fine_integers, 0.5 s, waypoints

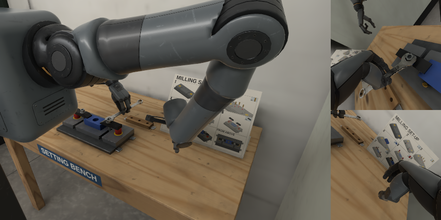R 360 -341 139, 0 0 -100, 100 0 0, 39, tips 17 19 123, 26 75 125, 6 74 125, -13 40 67. L 538 9 114, 15 -6 -99, 38 92 0, 14, tips 17 -31 123, 25 -61 125, 6 -61 124, -14 -43 56. Base. Camera -251 -511 637, 82 31 -49, 36 -93 2
35994,-34110,13920,22206,22155,-33,3878,1675,1913,12349,2606,7464,12451,560,7417,12488,-1311,4032,6659,53828,919,11439,5842,29266,-477,1408,1684,-3066,12312,2479,-6126,12466,560,-6121,12398,-1359,-4304,5602,0,0,0

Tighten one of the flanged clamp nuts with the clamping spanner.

35985,-34129,13919,22207,22157,-27,3900,1686,1918,12352,2574,7525,12440,560,7424,12486,-1321,4031,6607,52858,-940,11542,9284,28425,-669,0,1864,-4581,11834,2384,-5268,12147,560,-5335,12021,-1343,-4261,5640,15,0,5
